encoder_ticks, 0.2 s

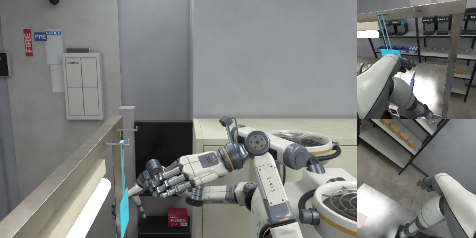R joints 70 30 -35 88 42 -100 29, 562 -185 1388, 0 0 -100, 100 0 0, 96, tips 15 -12 123, 21 106 124, 4 106 125, -13 107 122, -28 104 102. L joints 156 66 -83 98 87 -100 71, 369 287 1720, 56 -32 -77, -76 -56 -32, 96, tips 15 12 123, 21 -106 124, 4 -106 125, -13 -107 122, -28 -104 102. Torso joints 886. Camera 345 1038 2045, 1 -98 -21, -100 -1 0
2839,2395,1654,3048,2525,911,2374,96,15,-12,123,21,106,124,4,106,125,-13,107,122,-28,104,102,3824,2795,1098,3160,3042,915,2859,96,15,12,123,21,-106,124,4,-106,125,-13,-107,122,-28,-104,102,886

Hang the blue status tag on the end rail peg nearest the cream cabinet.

2841,2394,1654,3048,2525,909,2373,96,15,-12,123,21,106,124,4,106,125,-13,107,122,-28,104,102,3785,2870,1150,3238,2952,935,2975,96,15,12,123,21,-106,124,4,-106,125,-13,-107,122,-28,-104,102,885
